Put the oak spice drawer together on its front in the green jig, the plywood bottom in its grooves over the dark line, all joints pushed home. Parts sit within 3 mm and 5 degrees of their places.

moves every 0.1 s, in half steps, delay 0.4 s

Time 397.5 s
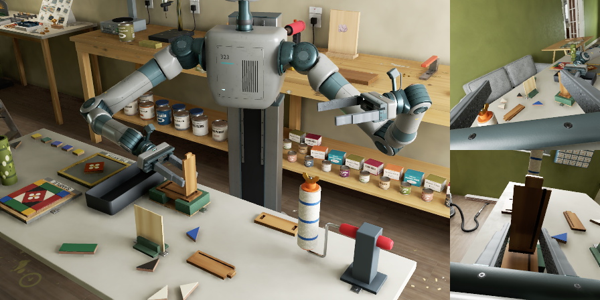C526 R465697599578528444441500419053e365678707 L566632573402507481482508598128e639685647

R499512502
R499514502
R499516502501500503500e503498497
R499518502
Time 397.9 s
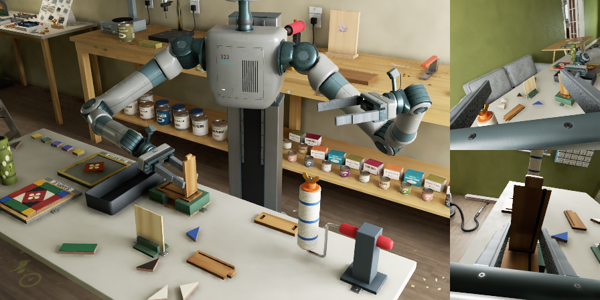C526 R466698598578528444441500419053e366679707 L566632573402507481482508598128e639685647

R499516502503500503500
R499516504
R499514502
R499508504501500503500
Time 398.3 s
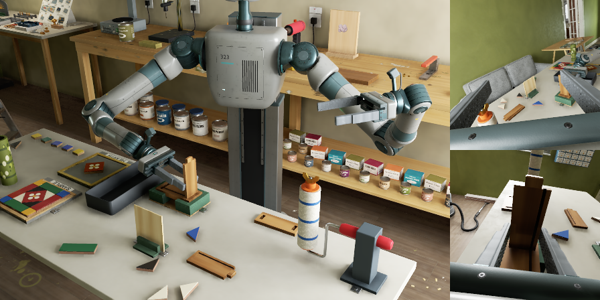C526 R466700598578528444441500419053e366680708 L566632573402507481482508598128e639685647

R499502504
R499500504500500500500
hold
hold
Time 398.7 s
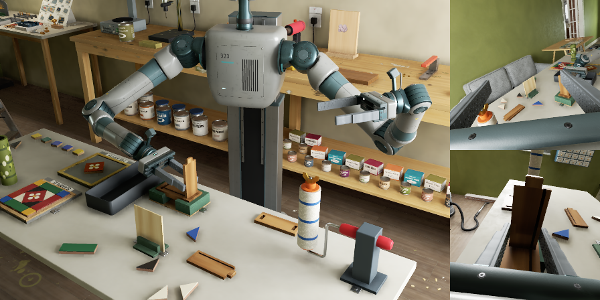C526 R466701598578528444441500419053e367679707 L566632574402507481482508598128e639685648

hold
hold
R499500502502500501530
hold
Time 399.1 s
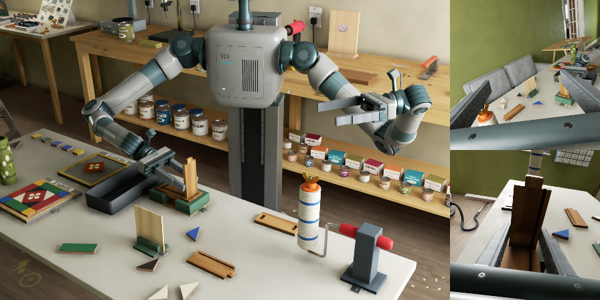C526 R465701598578528444441500419053e366680708 L566632573402507481482508598128e639685648

R499500502
hold
R499496504
R496480507
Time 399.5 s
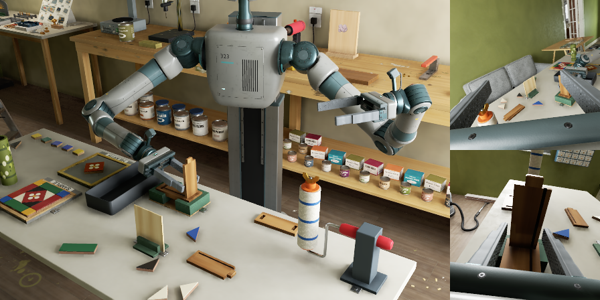C526 R466701598578528444441500419079e367680708 L566632573402507481482508598128e639685648

R491460510
R486440512
R483428513
R483430513
R488442513
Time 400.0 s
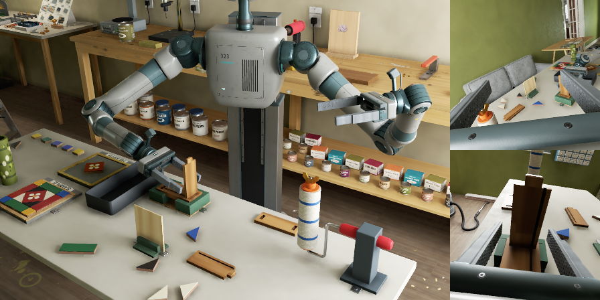C526 R465700599578528444441501419083e366679708 L566632573402507481482508598128e639685648

R491466508
R496482505
hold
hold
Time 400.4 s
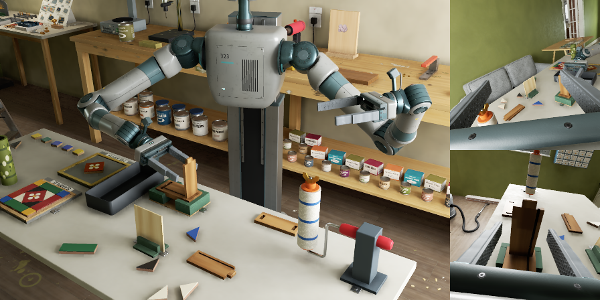C526 R463690600578528444441501419083e362672709 L566632573402507481482508598128e639685648

hold
hold
R501494503 L499492504
R501484503e501484498 L499484502e499486497
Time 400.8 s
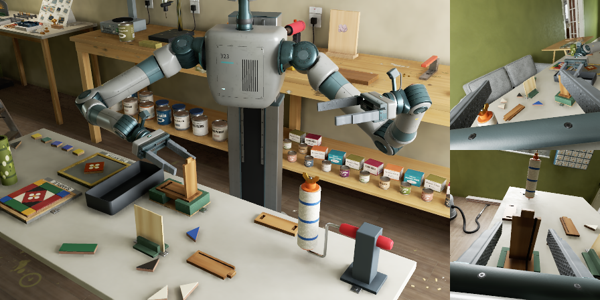C526 R462685601578528444441501419083e361670709 L566632573402507481482508598128e639685648

R499472502e501470498 L499472502e499472497
R499460502e501458498 L499460502e498460499
R499450504e501454498 L499450504e499452497
R499440502e499448496 L499438504e500444494
R499438502e499446496 L499436504e500444494
R499442502e501448496 L499442504e499446496
